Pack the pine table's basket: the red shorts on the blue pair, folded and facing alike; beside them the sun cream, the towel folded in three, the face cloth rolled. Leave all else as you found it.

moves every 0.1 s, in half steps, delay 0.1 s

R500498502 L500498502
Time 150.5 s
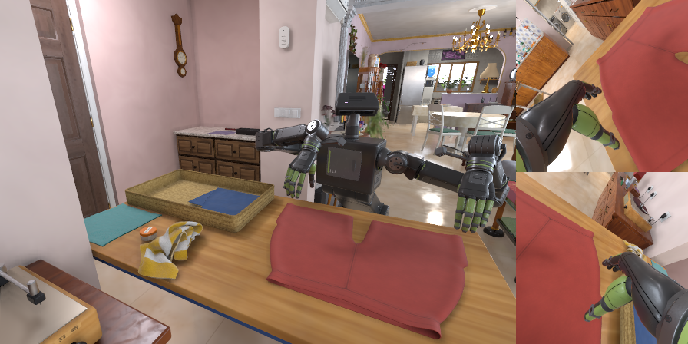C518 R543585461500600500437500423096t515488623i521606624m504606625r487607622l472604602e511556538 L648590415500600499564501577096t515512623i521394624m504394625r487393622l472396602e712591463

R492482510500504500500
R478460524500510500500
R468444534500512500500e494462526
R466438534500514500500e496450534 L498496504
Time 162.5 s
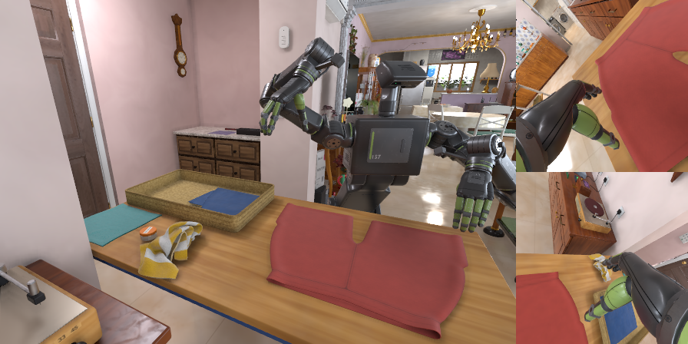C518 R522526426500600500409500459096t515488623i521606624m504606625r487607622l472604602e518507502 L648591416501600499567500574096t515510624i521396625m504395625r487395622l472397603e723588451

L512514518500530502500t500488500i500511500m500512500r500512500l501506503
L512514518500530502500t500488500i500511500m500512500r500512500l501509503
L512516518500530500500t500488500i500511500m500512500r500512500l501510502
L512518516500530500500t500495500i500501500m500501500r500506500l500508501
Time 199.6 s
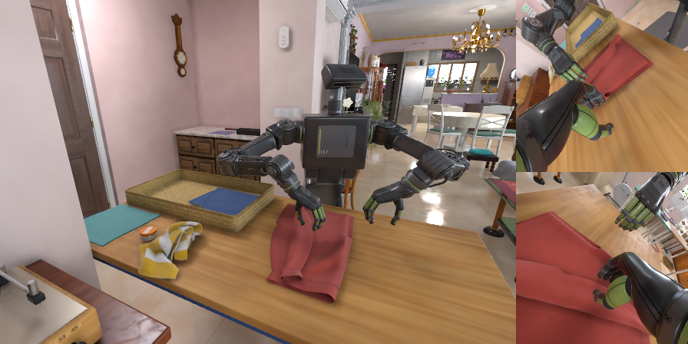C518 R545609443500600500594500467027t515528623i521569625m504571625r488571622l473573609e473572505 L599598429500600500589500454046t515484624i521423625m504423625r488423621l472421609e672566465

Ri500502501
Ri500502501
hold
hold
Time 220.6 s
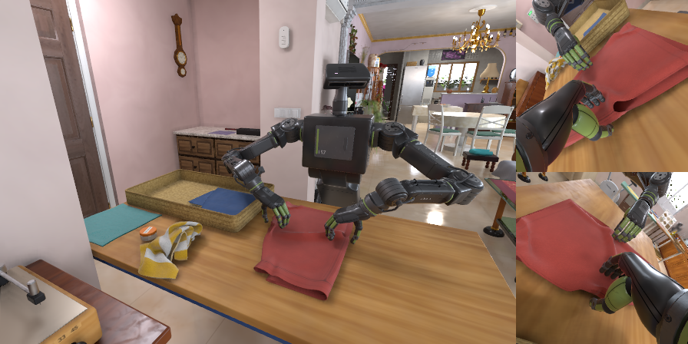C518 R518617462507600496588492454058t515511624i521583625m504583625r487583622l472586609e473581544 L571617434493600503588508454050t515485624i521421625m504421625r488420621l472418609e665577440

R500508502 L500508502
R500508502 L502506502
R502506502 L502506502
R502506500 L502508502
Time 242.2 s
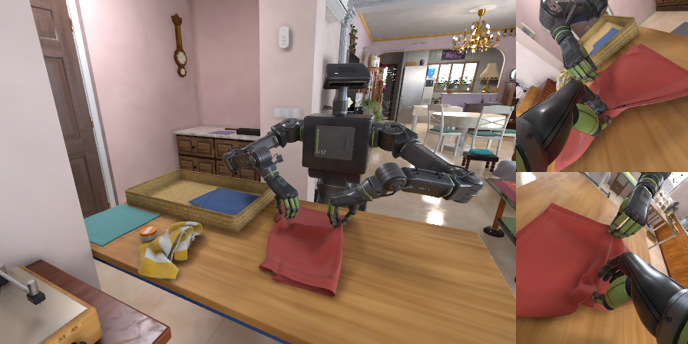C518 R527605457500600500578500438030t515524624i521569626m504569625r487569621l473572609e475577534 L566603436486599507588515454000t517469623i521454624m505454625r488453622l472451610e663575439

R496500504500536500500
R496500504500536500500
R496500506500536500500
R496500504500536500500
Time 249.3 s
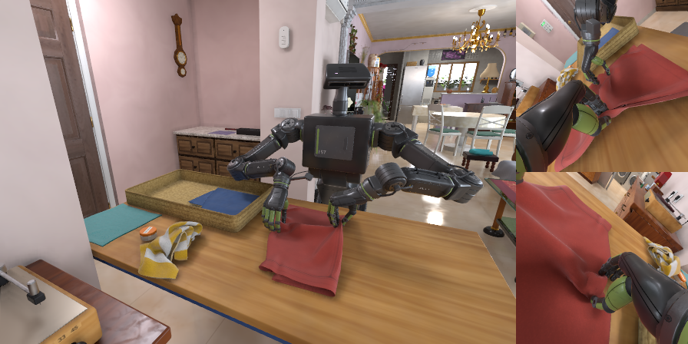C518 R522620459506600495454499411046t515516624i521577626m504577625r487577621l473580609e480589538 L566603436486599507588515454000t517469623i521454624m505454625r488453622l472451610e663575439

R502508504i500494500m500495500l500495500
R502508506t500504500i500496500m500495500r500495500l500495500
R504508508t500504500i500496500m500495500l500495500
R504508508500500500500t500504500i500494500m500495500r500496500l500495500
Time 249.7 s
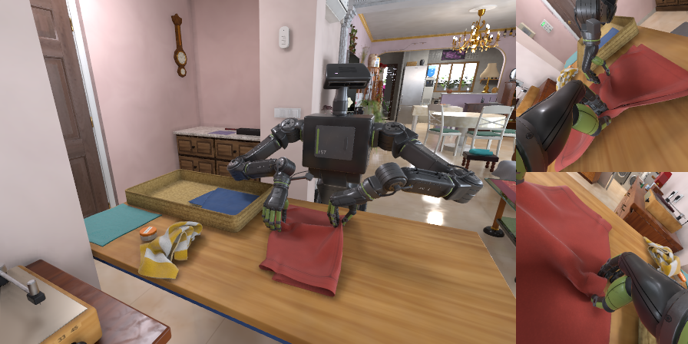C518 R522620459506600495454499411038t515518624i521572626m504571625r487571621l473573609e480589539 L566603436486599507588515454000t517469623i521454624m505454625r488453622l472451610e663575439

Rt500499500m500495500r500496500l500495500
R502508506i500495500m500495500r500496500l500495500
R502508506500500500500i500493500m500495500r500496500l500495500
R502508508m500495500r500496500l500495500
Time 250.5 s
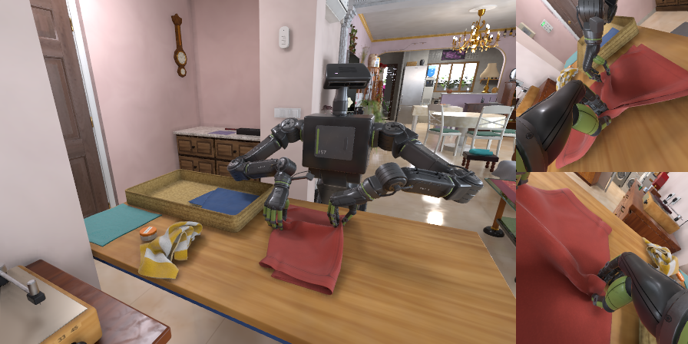C518 R523620460505600494454496411025t515520624i522561626m504561626r487561621l472560609e480590539 L566603436486599507588515454000t517469623i521454624m505454625r488453622l472451610e663575439

Rm500494500r500495500l500495500
R504510510500500500500i499492499m500494500r500495500l500495500
Ri500492499m500494500r500495500l500495500
Ri500492498m500493499r500495500l500495500
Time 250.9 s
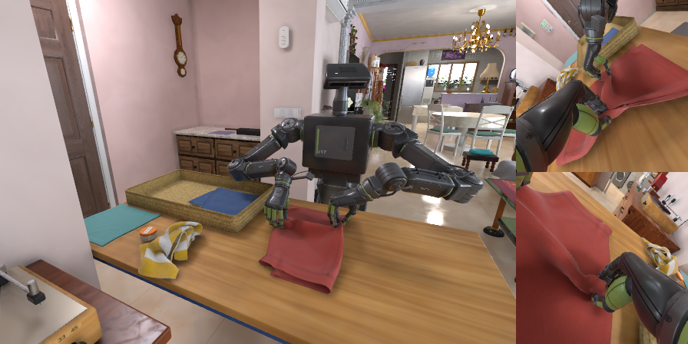C518 R523619461505600492454495412019t515520624i521555627m504554626r487555621l472554609e480590540 L566603436486599507588515455000t517469623i521454624m505454625r488453622l472451610e663575439

Ri500493498m501493499r500495500l500496500
Rt501510500i499494498m501497499r500495500
Rt502522496i499489496m501495497
Rt503533490i498483492m501492495
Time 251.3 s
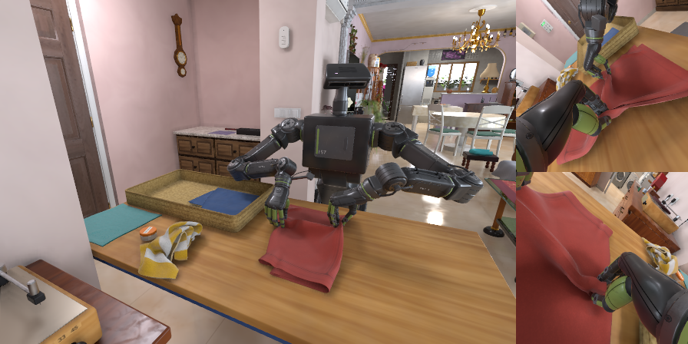C518 R524619461505600493454496411013t515522624i521549625m504549625r487549622l472550609e480590540 L566603436486599507588515454000t517469623i521454624m505454625r488453622l472451610e663575439

R500508504500500502500t503533489i498482491m501491496
Rt503531489m500491496
Rt503530489
hold
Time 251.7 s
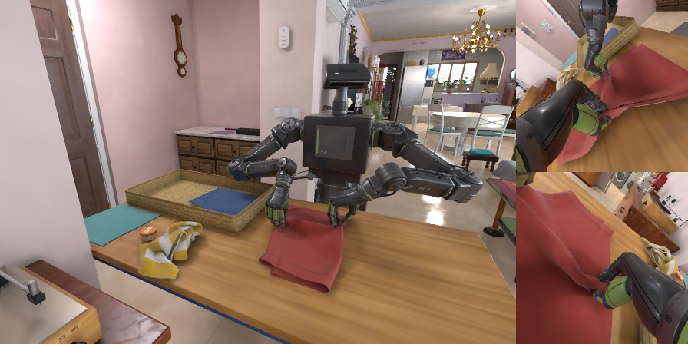C518 R524620461504600493454495411003t515529624i520548625m503546624r487547622l472549609e480590540 L566603436486599507588515454000t517469623i521454624m505454625r488453622l472451610e663575439

Rt503531488
R496504502
R496494500
R496484498i498482491
R496474496500502502500
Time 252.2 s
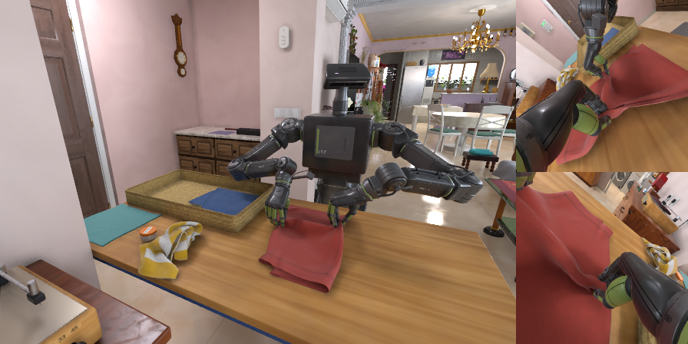C518 R523619461504600493454496411003t515530624i520548625m502546624r487547622l472549609e480590540 L566603436486599507588515454000t517469623i521454624m505454625r488453622l472451610e663575439

R498470498
R498470498502500502500
R498470496
R498470496
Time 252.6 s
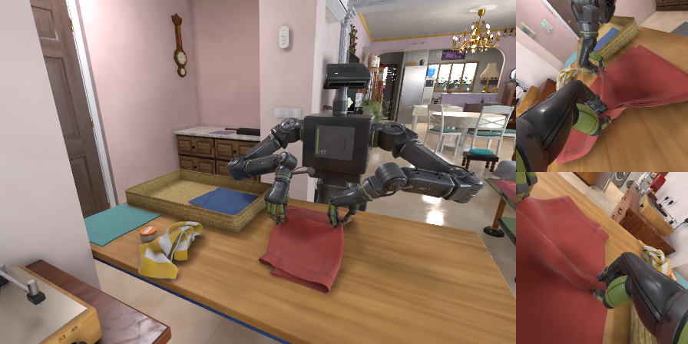C518 R523613460503600494453496412003t515530624i522548625m502547625r487547622l472549609e479588537 L566603436486599507588515454000t517469623i521454624m505454625r488453622l472451610e663575439

R498472496500500502500
R498470498
R498470498
R498472498502500500500
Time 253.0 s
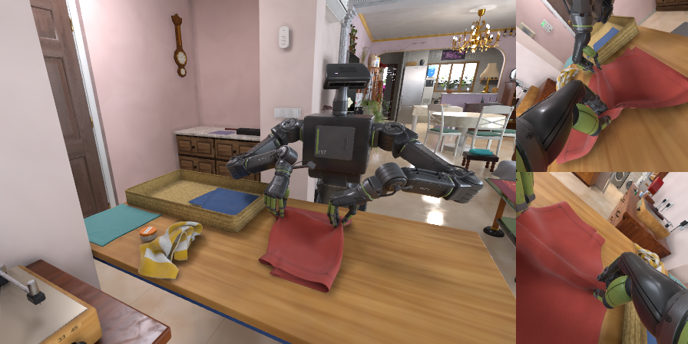C518 R522607459502600494453496412003t515530624i522548625m502547625r487547622l472549609e479586534 L566603436486599507588515454000t517469623i521454624m505454625r488453622l472451610e663575439

R498474496502500502500
R500484498
hold
hold
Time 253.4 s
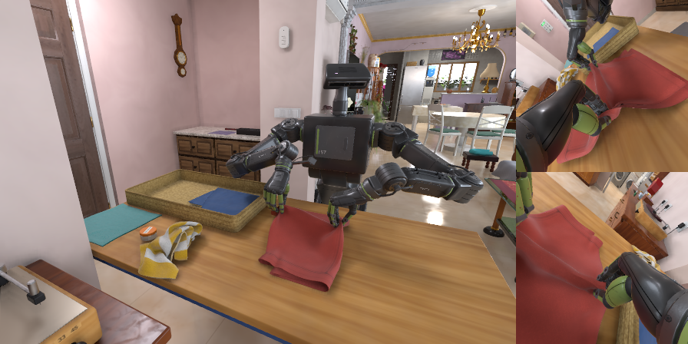C518 R522603458501600495454496412003t515530624i522548625m502547625r487547622l472549609e479584531 L566603436486599507588515454000t517469623i521454624m505454625r488453622l472451610e663575439

hold
hold
R498498502
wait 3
R500480502498500500500 L500478502
R500464502496500502500 L500460500
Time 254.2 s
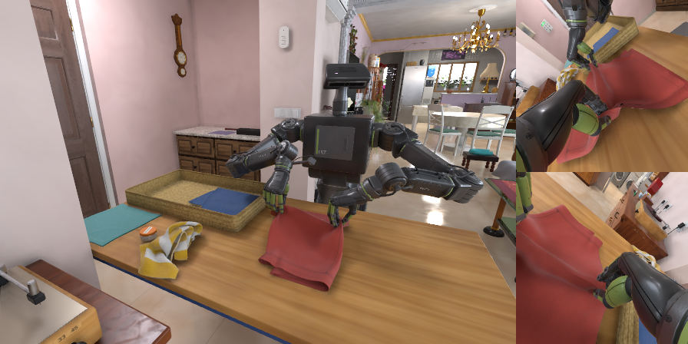C518 R522603458501600495454496412003t515530624i522548625m502547625r487547622l472549609e479584531 L566603436486599507588515455000t517469623i521454624m505454625r488453622l472451610e663575439

R500458502496500504500 L500452500
R502458502496500504500e496476484 L498452500
R502458502494500504500 L498452502
R500458502494500504500 L500452500
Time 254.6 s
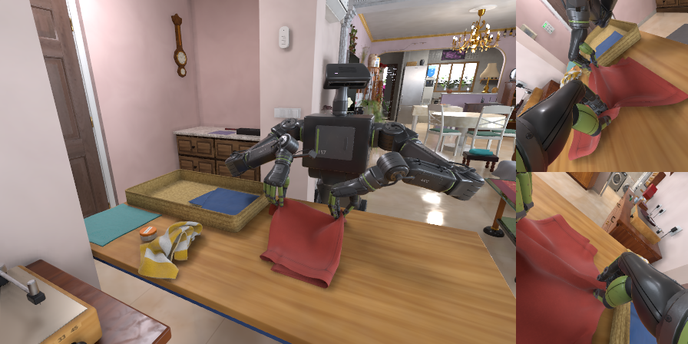C518 R522596458499600492454493412003t515530624i522548625m502547625r487547622l472549609e479580528 L566594436486599507588515454000t517469623i521454624m505454625r488453622l472451610e661571437

R500458502496500504500e494470486 L500452500
R500456502496500504500e486452488 L500452500
R500456502494500504500e486448490 L500452500
R500458502494500504500e490454492 L500452500
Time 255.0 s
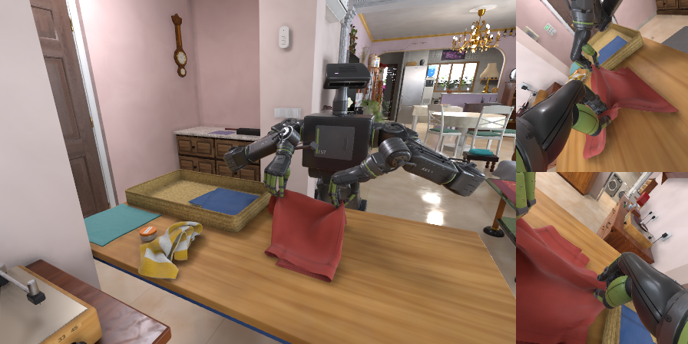C518 R521587458496599489454488412003t515530624i522548625m502547625r487547622l472549609e477573526 L566584436486599507588515454000t517469623i521454624m505454625r488453622l472451610e660567435

R500460502496500504500e490450494 L500452502
R500460502496500504500e492446494 L498452500
R498460498494500502500e490448500 L498456498500500502500
R498460496494500502500e492452500 L498458496498500502500
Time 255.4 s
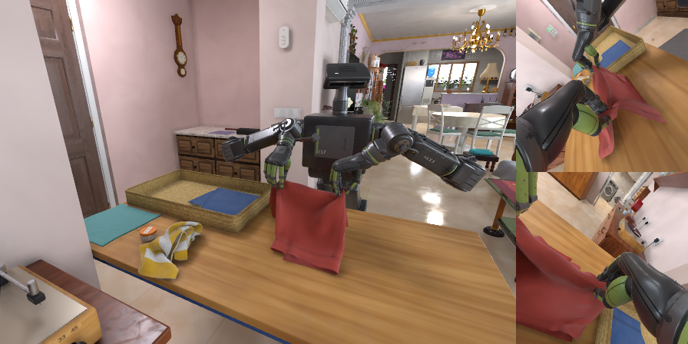C518 R521578458492599485454483413003t515530624i522548625m502547625r487547622l472549609e475562524 L566575435486599507588515454000t517469623i521454624m505454625r488453622l472451610e657563434

R496460498496500502500e496466498 L498458496496500502500
R498460498494500502500e498474498 L498460496496500502500
R498462496494500504500e496468500 L498460496496498502500
R498462496494500504500e496460502 L498458496496498502500
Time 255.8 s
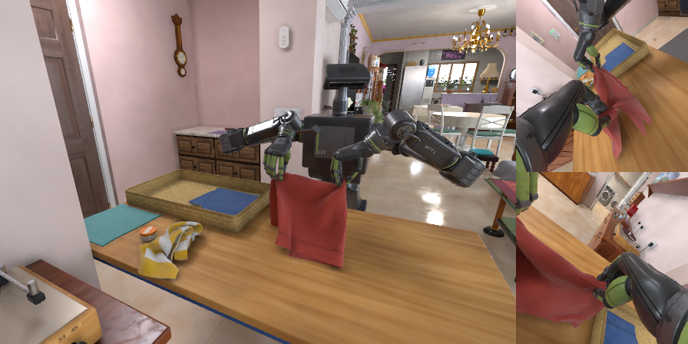C518 R521570456491598481455479413002t515530624i522548625m502547625r487547622l472549609e474554524 L565566434485599505587516454000t517469623i521454624m505454625r488453622l472451610e655559433

R496462496494500502500e498468500 L498458498496500502500
R496460496494500502500e502476500 L496458498496500502500
R498462496494500502500 L496460496
R498462496494500502500 L498460496496500500500
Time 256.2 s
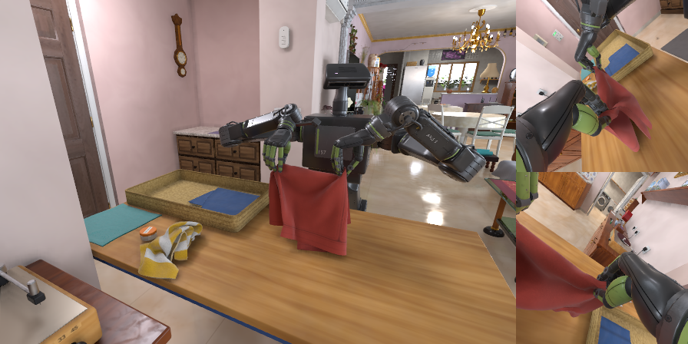C518 R520562455488597477455474414002t515530624i522548625m502547625r487547622l472549609e473546524 L564557432483599502588516454000t517469623i521454624m505454625r488453622l472451610e653554432

R498460496494500504500 L498458496496500502500
R496462496494500504500 L498460494496498502500
R494462490 L494462488496498502500
R490462482496500502500 L490462484494500502500
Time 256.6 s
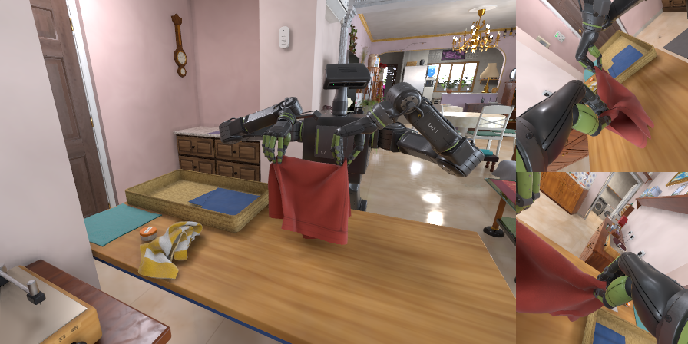C518 R519554453486595473456470416002t515530624i522548625m502547625r487547622l472549609e474543523 L563549431482598500588516455000t517469623i521454624m505454625r488453622l472451610e650549431

R488462478496500502500 L488462480494500504500
R488464478496500502500 L488464478494498504500
R488464480496500502500 L490464478494498502500
R488462480496500502500 L490462480492498502500
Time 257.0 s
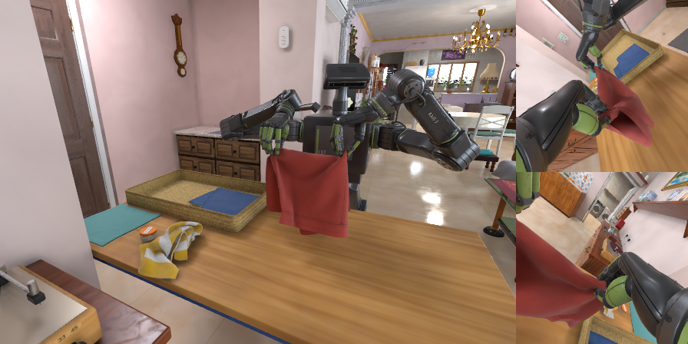C518 R516547448485595471456467416002t515530624i522548625m502547625r487547622l472549609e475540522 L561542426480598496588516454000t517469623i521454624m505454625r488453622l472451610e646545431

R488462480496500502500 L490464480492500504500
R490464478494500502500 L488464480494500504500
R490464478 L488464480494498502500e482470504
R488466480496500502500 L490466480494498502500
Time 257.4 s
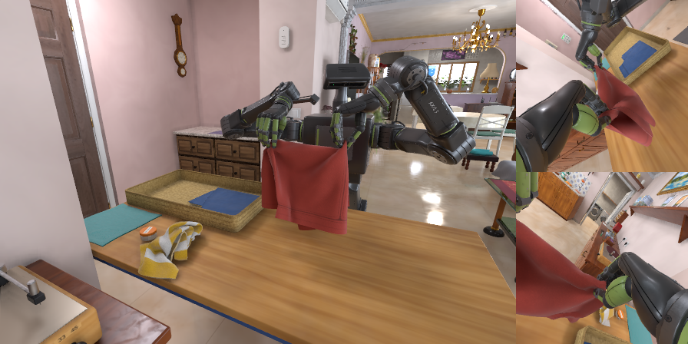C518 R514539443484593468457464417002t515530624i522548625m502547625r487547622l472549609e476537520 L558534421478597491587516454000t517469623i521454624m505454625r488453622l472451610e641539431

R492478490 L494476490
R500490498
hold
L502498502
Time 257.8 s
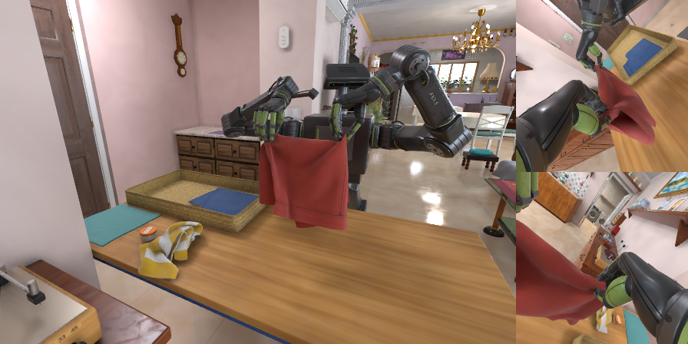C518 R512535440483593467457463418002t515531624i522548625m502547625r487547622l472549609e477535519 L556530418477597489588516454000t517469623i521454624m505454625r488453622l472451610e638535431

R500498504
hold
hold
hold
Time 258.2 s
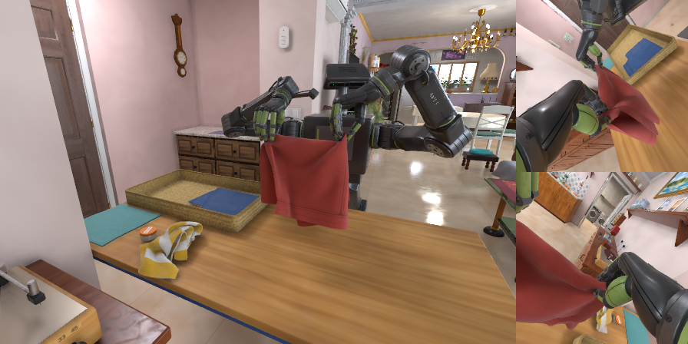C518 R512535440483593467457463418002t515531624i522548625m502547625r487547622l472549609e477535519 L556530418477597489588516454000t517469623i521454624m505454625r488453622l472451610e638535431

hold
hold
hold
hold
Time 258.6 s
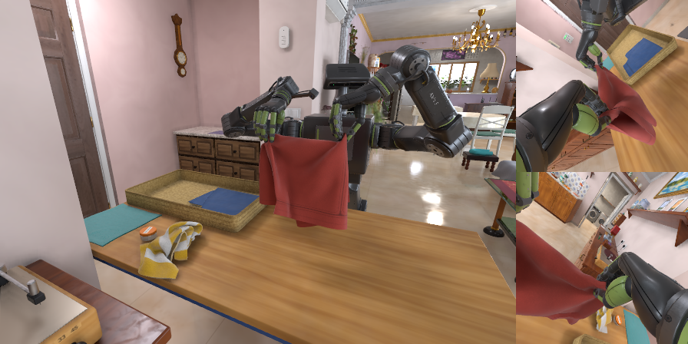C518 R512535440483593467457463418002t515531624i522548625m502547625r487547622l472549609e477535519 L556530418477597489588516454000t517469623i521454624m505454625r488453622l472451610e638535431

hold
hold
hold
hold
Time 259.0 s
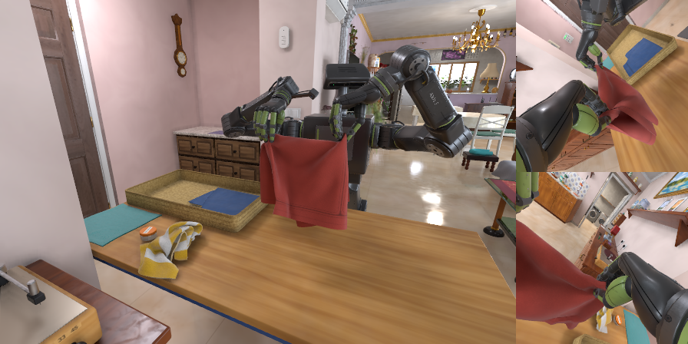C518 R512535440483593467457463418002t515531624i522548625m502547625r487547622l472549609e477535519 L556530418477597489588516454000t517469623i521454624m505454625r488453622l472451610e638535431

hold
hold
hold
hold
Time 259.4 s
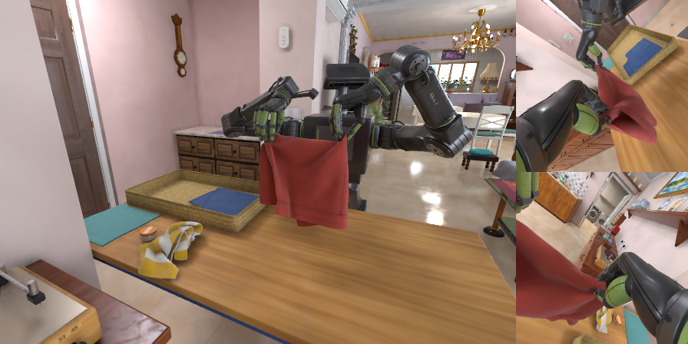C518 R512535440483593467457463418002t515531624i522548625m502547625r487547622l472549609e477535519 L556530418477597489588516454000t517469623i521454624m505454625r488453622l472451610e638535431

hold
hold
hold
hold
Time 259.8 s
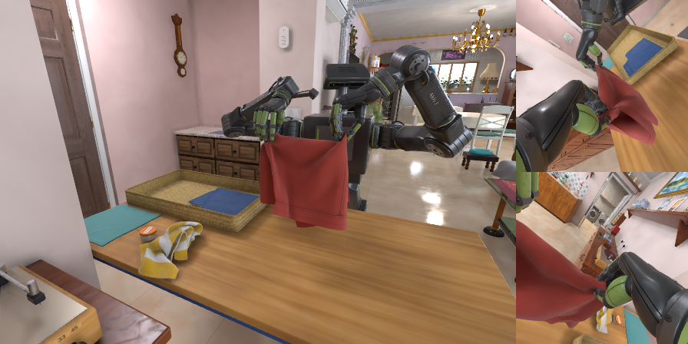C518 R512535440483593467457463418002t515531624i522548625m502547625r487547622l472549609e477535519 L556530418477597489588516454000t517469623i521454624m505454625r488453622l472451610e638535431

hold
hold
hold
hold
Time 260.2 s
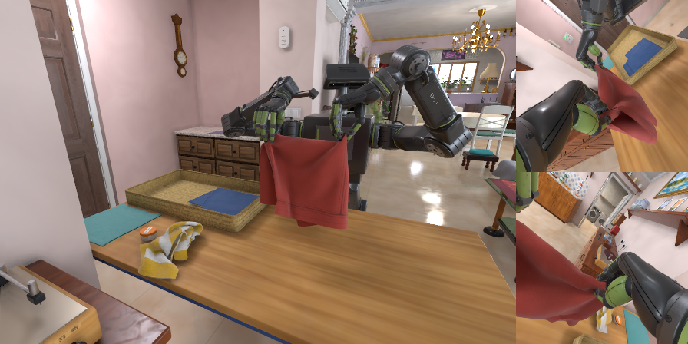C518 R512535440483593467457463418002t515531624i522548625m502547625r487547622l472549609e477535519 L556530418477597489588516454000t517469623i521454624m505454625r488453622l472451610e638535431

hold
hold
hold
hold
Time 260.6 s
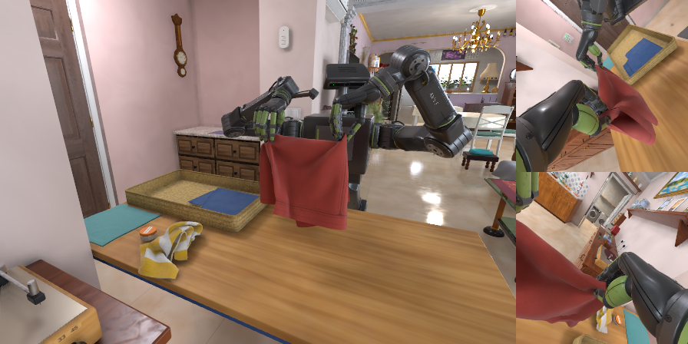C518 R512535440483593467457463418002t515531624i522548625m502547625r487547622l472549609e477535519 L556530418477597489588516454000t517469623i521454624m505454625r488453622l472451610e638535431

hold
hold
hold
hold
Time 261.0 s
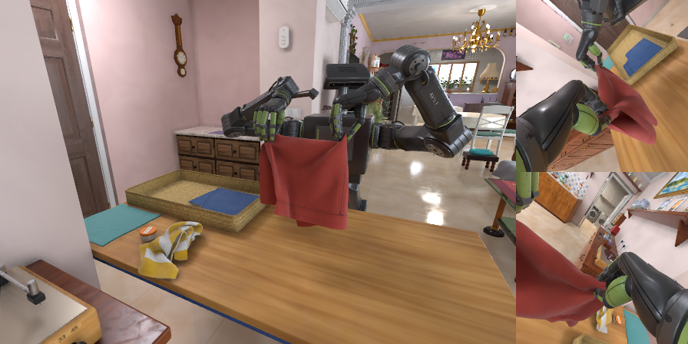C518 R512535440483593467457463418002t515531624i522548625m502547625r487547622l472549609e477535519 L556530418477597489588516454000t517469623i521454624m505454625r488453622l472451610e638535431

hold
hold
hold
hold
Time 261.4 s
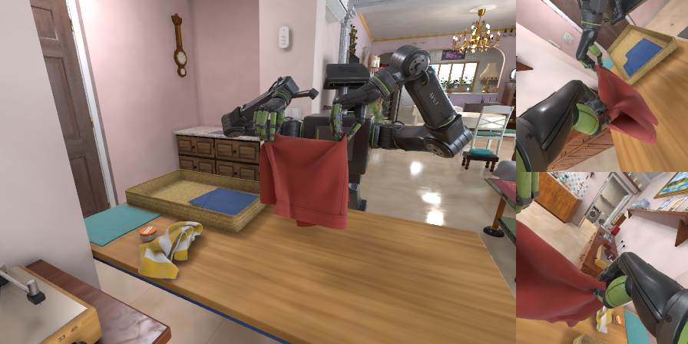C518 R512535440483593467457463418002t515531624i522548625m502547625r487547622l472549609e477535519 L556530418477597489588516454000t517469623i521454624m505454625r488453622l472451610e638535431

hold
hold
hold
B500496500
B500488500
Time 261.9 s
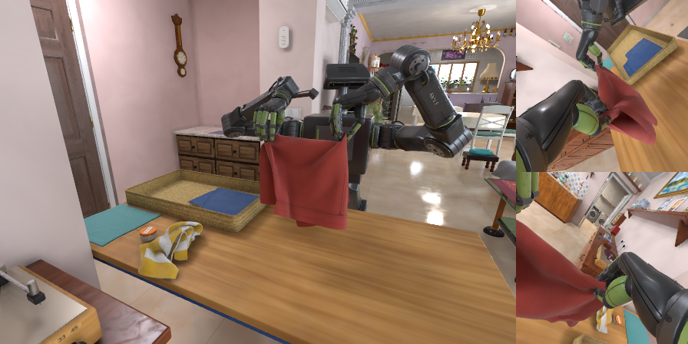C518 R512535440483593467457463418002t515531624i522548625m502547625r487547622l472549609e477535519 L556530418477597489588516454000t517469623i521454624m505454625r488453622l472451610e638535431

B500479500
B500470500
B501462500
B501455501
